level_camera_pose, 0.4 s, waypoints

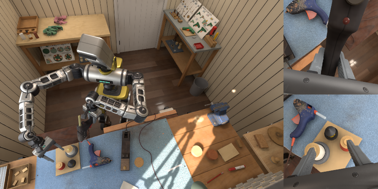R -449 1006 191, 57 77 -30, -48 1 -88, 70. L -247 896 386, -15 96 -22, -84 0 54, 28. Base. Camera 2030, 7 83 56, 100 -9 0
R388751298557577470452501412070 L438724347485596478416500554028 B500500500

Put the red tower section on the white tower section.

R384755288548584474453500412070 L438724347485596478416500554000
